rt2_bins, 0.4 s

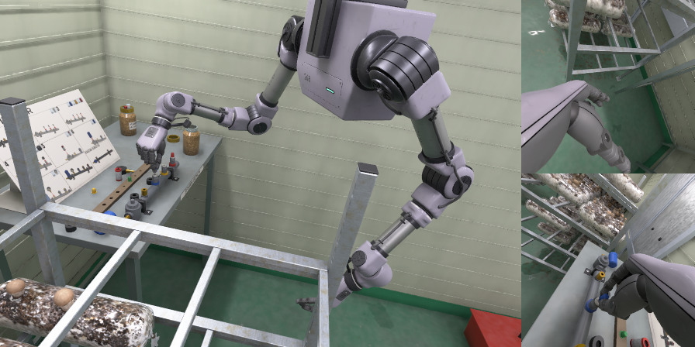R 477 -285 983, 3 5 -100, 64 77 5, 0, tips 15 35 124, 21 55 126, 5 45 63, -12 43 56, -28 40 51. L 49 136 758, 29 -85 -44, -56 -52 64, 96, tips 15 12 123, 26 -105 124, 5 -106 125, -16 -106 122, -40 -102 103. Base. Camera 547 742 1546, -36 -80 -48, -93 34 13

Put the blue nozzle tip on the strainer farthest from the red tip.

0 127 129 125 128 128 128 255 128 128 128 128 128 128 128 128 128 128 128 128 128 128 128 128 128 128 128 128 128 0 128 128 128 128 128 128 128 128 128 128 128 128 128 128 128 128 128 128
